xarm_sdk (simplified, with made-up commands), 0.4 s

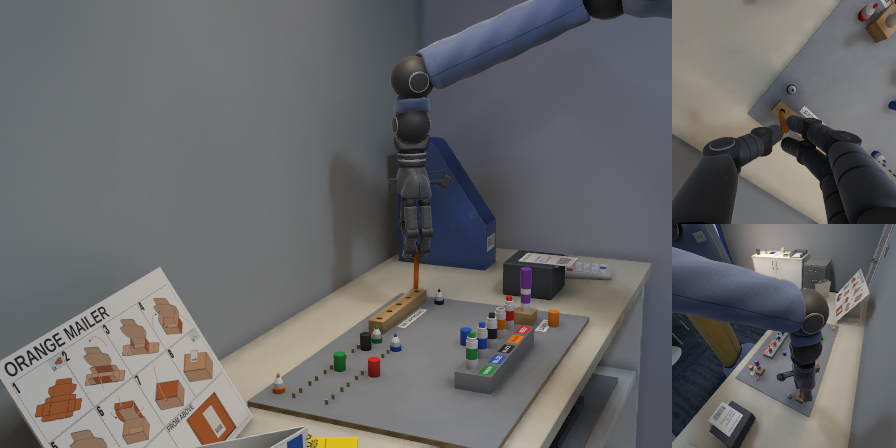R 757 -618 129, -1 5 -100, -35 93 5, 0, tips 0 -12 176, 15 12 179, -15 7 176. Base. Camera 586 1161 603, 18 -96 -23, -98 -18 -3
arm.set_servo_cartesian([757.0, -618.1, 128.7, 177.0, 0.5, -159.3])
arm.set_gripper_position(0)
arm.move_thumb(0.0, -12.4, 176.4)
arm.move_index(15.2, 11.7, 179.0)
arm.move_middle(-15.2, 6.8, 176.3)
base.move(0.0, 0.0, 0.0)

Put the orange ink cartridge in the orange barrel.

arm.set_servo_cartesian([732.4, -577.9, 208.4, 176.9, 0.4, -152.2])
arm.move_thumb(0.0, -7.7, 174.2)
arm.move_index(15.2, 3.4, 176.1)
arm.move_middle(-15.2, 6.4, 176.1)
base.move(0.0, 0.1, 0.0)
